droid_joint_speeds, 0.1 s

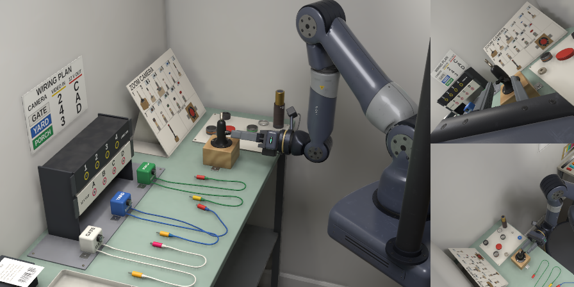R joints -5 61 118 151 89 27, 524 153 86, 83 56 -1, 50 -74 -45, 40. Torso joints 406. Camera -671 1115 912, 70 -52 -49, -60 -80 0

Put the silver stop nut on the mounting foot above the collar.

[0.39, -0.45, 0.14, -0.59, -0.62, -0.03, 0.64, 0.000]
